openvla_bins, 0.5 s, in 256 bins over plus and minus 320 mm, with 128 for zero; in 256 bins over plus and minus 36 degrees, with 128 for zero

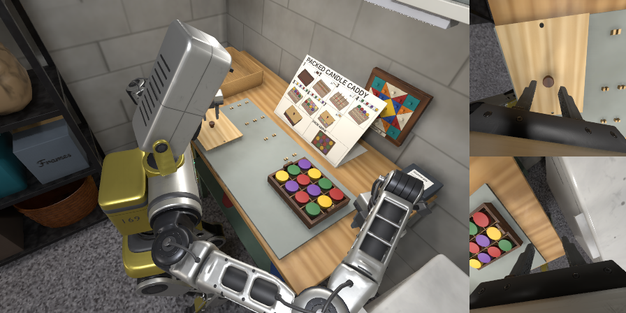R 328 203 666, 0 67 74, 23 72 -65, 54. L -105 -175 1145, 1 67 74, 98 -16 13, 44. Base. Camera 818, -1 -67 -74

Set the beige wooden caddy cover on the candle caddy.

128 129 128 128 128 128 125 128 130 131 128 128 128 102 128 128 128
